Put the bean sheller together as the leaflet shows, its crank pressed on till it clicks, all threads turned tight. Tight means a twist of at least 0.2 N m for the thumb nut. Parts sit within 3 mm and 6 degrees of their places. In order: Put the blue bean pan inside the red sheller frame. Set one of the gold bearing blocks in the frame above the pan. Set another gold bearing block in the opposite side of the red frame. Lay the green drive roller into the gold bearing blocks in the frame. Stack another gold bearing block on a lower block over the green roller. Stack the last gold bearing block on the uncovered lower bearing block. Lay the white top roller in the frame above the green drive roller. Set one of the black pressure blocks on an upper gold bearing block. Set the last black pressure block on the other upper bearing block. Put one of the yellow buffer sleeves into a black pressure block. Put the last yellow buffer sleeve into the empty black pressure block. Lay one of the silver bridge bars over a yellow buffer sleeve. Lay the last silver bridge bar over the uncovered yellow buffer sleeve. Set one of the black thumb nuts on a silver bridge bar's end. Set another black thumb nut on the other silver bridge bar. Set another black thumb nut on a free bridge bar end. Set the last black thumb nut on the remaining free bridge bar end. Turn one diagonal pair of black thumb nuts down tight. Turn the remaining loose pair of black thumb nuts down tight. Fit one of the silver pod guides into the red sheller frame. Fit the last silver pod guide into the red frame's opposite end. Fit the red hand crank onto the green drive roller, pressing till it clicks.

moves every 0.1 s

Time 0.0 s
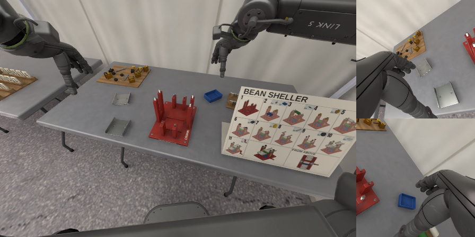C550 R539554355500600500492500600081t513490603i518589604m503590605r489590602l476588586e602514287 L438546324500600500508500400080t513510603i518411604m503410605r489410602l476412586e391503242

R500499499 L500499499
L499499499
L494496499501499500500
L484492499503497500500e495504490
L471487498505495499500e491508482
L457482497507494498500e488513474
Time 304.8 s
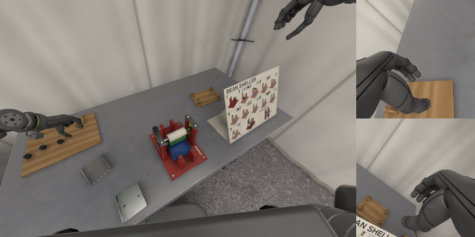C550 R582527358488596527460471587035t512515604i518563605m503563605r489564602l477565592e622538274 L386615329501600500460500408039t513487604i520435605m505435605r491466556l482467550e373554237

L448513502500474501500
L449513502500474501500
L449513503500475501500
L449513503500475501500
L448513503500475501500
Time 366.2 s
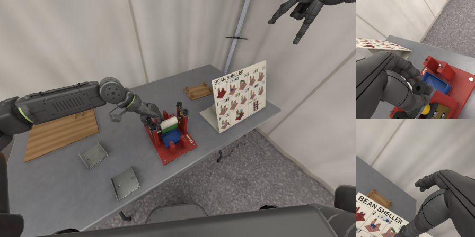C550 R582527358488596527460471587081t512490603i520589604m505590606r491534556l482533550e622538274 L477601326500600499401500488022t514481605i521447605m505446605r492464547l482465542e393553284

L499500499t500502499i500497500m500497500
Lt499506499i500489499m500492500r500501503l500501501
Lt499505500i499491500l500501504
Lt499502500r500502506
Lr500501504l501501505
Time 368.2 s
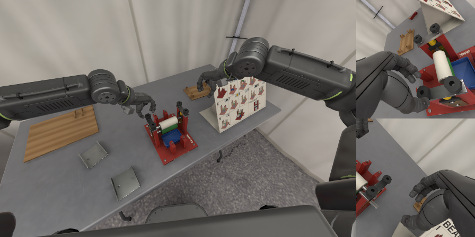C550 R528579348497600506440494580032t513517604i520561606m505562605r492534555l482533550e610547293 L471594336500600500438500422035t512484604i520437606m505437605r492466556l482468550e391545281

R445552489494493497500
R454543491495495498500
R470528493 L499500499500498500500
Rt500501500r500500499
hold
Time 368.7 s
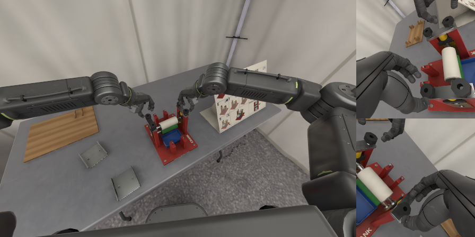C550 R512594345500600500435500576034t513516604i520562605m505562605r492534556l482533550e599553302 L470594338500600501448500415035t512484604i520437606m505437605r492466556l482468550e392544281

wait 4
R500500500
L501500499
R500500500
hold
hold
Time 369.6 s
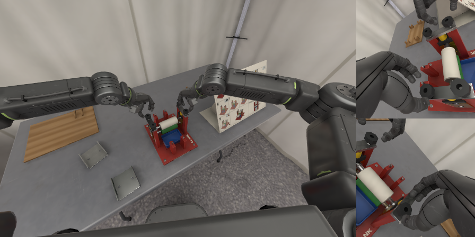C550 R512594345500600500435500576033t513517604i520562605m505562605r492534555l482533550e598553302 L470595338500600500448500415035t512484604i520437606m505437605r492466556l482468550e392544281

R500499499
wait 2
Le503490501
L501499499e503480500
Le506471500
Le507470500
hold
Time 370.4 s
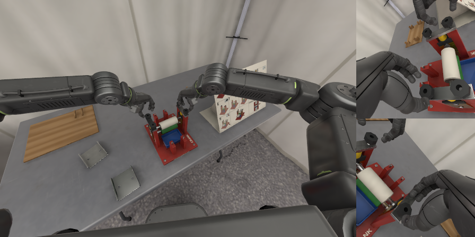C550 R512594345500600500435500576033t513517604i520562605m505562605r492534555l482533550e598553302 L470594338500600500448500415035t512484604i520437606m505437605r492466556l482468550e393537281

hold
L499499499
hold
hold
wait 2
Re499487501 Le501500501
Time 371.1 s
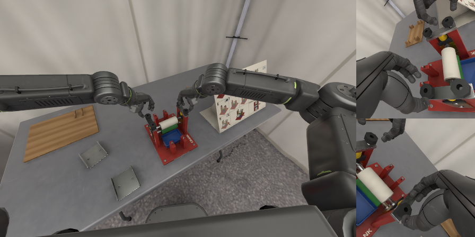C550 R512594345500600500435500576033t513517604i520562605m505562605r492534555l482533550e598553302 L470594338500600500448500415035t512484604i520437606m505437605r492466556l482468550e394534281

Re498470500
Re497457499
Re493449498
Re489447497
R500499499e484444496
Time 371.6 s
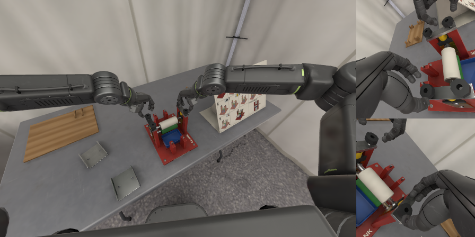C550 R511594345500600500434500576033t513517604i520562605m505563605r492534555l482533550e597538302 L470594338500600500448500415035t512484604i520437606m505437605r492466556l482468550e394534281

Re479444494
Re474444493
Re469444491
Re464447490
R502499500e469461492
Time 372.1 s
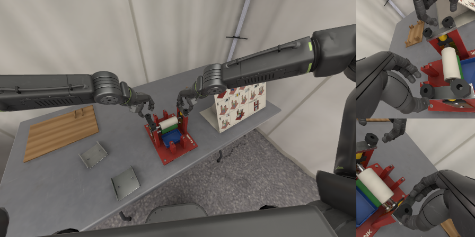C550 R511594345500600500434500576033t513517604i520562605m505563605r492534555l482533550e587516299 L470594338500600500448500415035t512484604i520437606m505437605r492466556l482468550e394534281

hold
hold
R501499499
hold
hold
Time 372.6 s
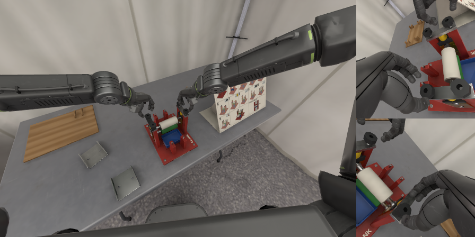C550 R512594346500600500435500576033t513517604i520562605m505563605r492534555l482533550e582510297 L470594338500600500448500415035t512484604i520437606m505437605r492466556l482468550e394534281

R500505498 L501505499
R500511498e502512507 L501511499
R500516499e504518510 L501516499
R500516500500497499500e505519510 L501517499500499499500
R500512499500486499500e504514507 L500512499500492499500
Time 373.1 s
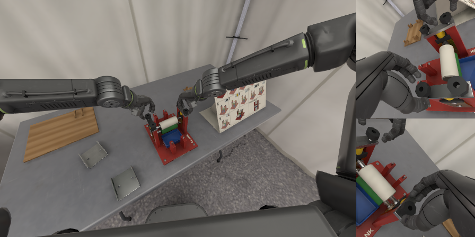C550 R512598346500600500434500575033t513517604i520562605m505563605r492534555l482533550e584514300 L470598338500600500448500414035t512484604i520437606m505437605r492466556l482468550e394536282

R500507499501473500500e514523506 L500506499500485499500
R499502499501462500500e528546508 L500502499500478500500
R500500499501452501500e536569510 L501500499500473500500
R502499499500445501500 L501500499500469501500
R503499499500439501500 L501499499500466500500
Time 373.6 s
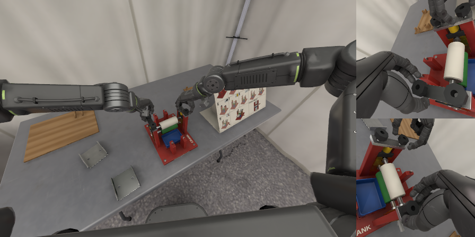C550 R511600346502600500406502535033t513517604i520562605m505563605r492534555l482533550e593531303 L470600338500600500474500403035t512484604i520437606m505437605r492466556l482468550e397537285

R502499498500435502500t500502500i500497500m500497500 L500499499500465500500t500498501i500503500m500502501e521493517
R500499498500434502500t500504500i500495500m500495500 L500499499500464500500t500492501i500506500m500504501e527487519
R499499498500437502500t500504500 L500499499500466500500t500496500m500505500e531478518
R499499498500453502500t500504500i500495500m500495500 L500499499501474501500t500495500i500506500m500506500e528478514
R499499498500475501500t500503500i500496500m500495500 L499499499501488501500i500503500
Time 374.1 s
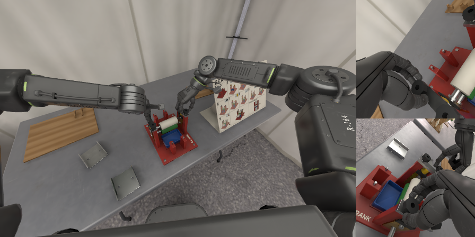C550 R512600345500600500411500454025t513520604i520557605m505557605r492534555l482533550e585547309 L470600338501600500520500402024t512479605i520443606m505442605r492466556l482468550e406532291

R499499498500510500500t500502500i500499500m500499500 L500499499500515501500t501492498i500504499m500503499r500500499l500500499
R500499499500541499500t501513497i499495498m500496498r500500499l500500499e525487487 L500499498500542500500t502482494i499508497m500507496r500500498l500500498
R500499499500562499500t502523492i498490496m500492495r500500497l500500498 L499499498500562500500t503472489i498512495m500512494r500500497l501500498
R500499499501570500500t503528489i498487495m500489494e528461479 L499499498500571500500t502472489i498512496m500512495l501500498
R499499499501567501500t503526490m500489495l501500498 L499499499500568499500i498513496m500513495r500500498l501499498
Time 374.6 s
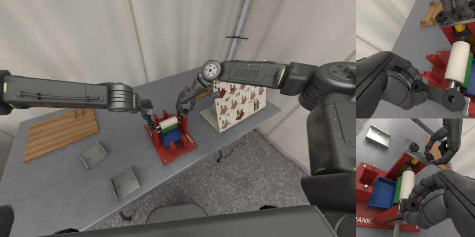C550 R512600346502600500400502498019t513523604i520555604m505554604r492534553l482533548e592541305 L470600338499600498471498404017t514474604i519445605m505444605r492466553l483468548e399531285

R499498499501562502500t503527490i498486496m499488496r500500498l501501498 L499498500501562499500t501475490r500500498
R499499498500557502500r500500498e492460492 L499499501501558498500t501476490m500514494r500500498l500500498e493509496
R499499498499556502500t503527489r500500498l500500498e494487499 L500499501501557498500t501477491i499513496r500500498l500500498
R499499499500558502500t503526490i498488496r500500498l500500498e495507505 L501499501501558498500t500479491i499511496m500512495r500500498
R499499500501563501500t504522491i498489496m501489495r500500498 L501499500501563498500t500480492i499510497m499511496r500500498l500500498
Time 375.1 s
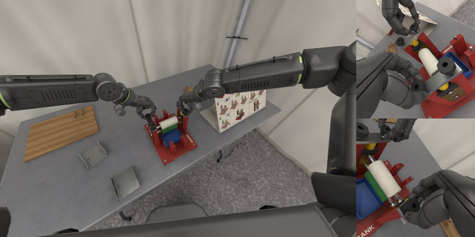C550 R512600345502600499430502571018t511524604i520554605m504555605r492533550l482533545e592528302 L470600338498600499410498456017t514475604i520446605m506444604r492467550l482467545e395536283

R499499501502569501500t505520493i499490497m501490496r500500498l500501498 L501498499500568498500t499481493i498509497m499510496r500499498l500499498
R499499500502573500500t505519494r500501498e453492519 L501498499500573497500m499509497e530530533
R499499500501574500500t504517495i499492498m500491497e434473516 L501499499499575497500t499482494i499507498m500508497e543515537
R500498500501560500500t502508498i499497499m500496499r500501500e436466509 L502498499499561497500t499492498i500503499m500504499e541502531
R500498499501538499500t500501500i499501500m500501500r500499501l500499501e452472503 L502498499499538498500t500500499i501500500m501500500r500501501l500501501
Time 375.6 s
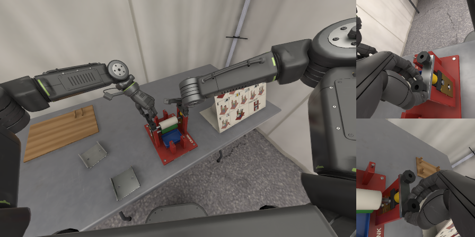C550 R512600346500600499516501599019t510522604i520554605m505555605r492534548l482534543e576524308 L470601338499600500411500546018t514476604i520446605m505445605r492466548l482466543e406546294

R500498499501503499500t501500500i500502500 L502498499500502499500t500501500i500499500m500499500e505493503
R500499499501469499500t501499500i500503500m500502500 L502499499500468500500t500501500i500498500m500498500e482489486
R500499499500444500500t501499500i500503500m500502500 L501499499501444501500t499501500i500497500m500497500
R501500498500431500500t501497499i500504500m500504500e557521487 L501499499500431500500t499502500i500496500m500496500e466476468
R501499498500429500500t500497499e556527487 L501498499500429499500t500503500m500496500
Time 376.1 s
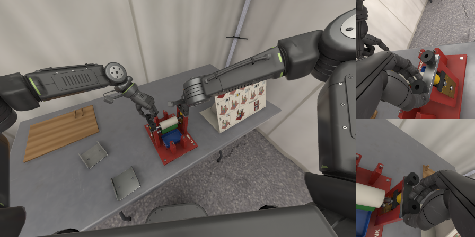C550 R511600345501600499482501598026t511519604i520558605m505558605r492533549l482533544e581521305 L470601338498600500401498514025t514479604i520442605m505441605r492467549l482467544e401540289

R502499499500431501500e544528490 L501498499501432499500m500498500
R502499500501438501500t501499500i500502500r500500503l500500502 L502498499501438498500t500502500r500500501l500500501
R501498501501448502500t501500501m500501500l500500503e520522497 L501498498501448498500t499501500i500499500r500500502l501501502
R500498501502457502500e515530501 L501498498501457498500r500499504l500500504e540435496
R500499501501462502500r500500502e513540504 L500498497500463499500i500499500e530457498
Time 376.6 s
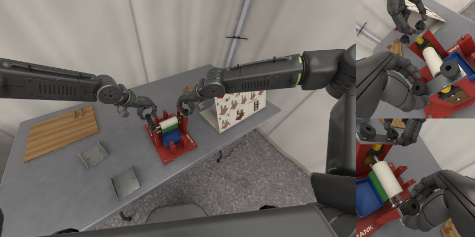C550 R511600345502600500416502554031t512517604i520561605m505561605r492533552l482533547e594531302 L470601338499600500423500437029t514482604i520440605m505439605r492467551l482468546e404517283

R500499500500462501500t501500500r500500502l500500501 L500499497499463499500r500500503l500500502e508492501
R500499500500453501500l500500501 L500500498500453499500l500500501e486527506
R499499499500441501500t501503500i500498500m500498500r500501503l501500503 L499499501501440499500t499497500i500502500m500502500r500500502l500500502e487541515
R499500498500431501500t500505500i500496500m500496500 L498497503502430499500t499495500i500504500m500504500
R499499498500429502500m500496500 L498496503503429500500
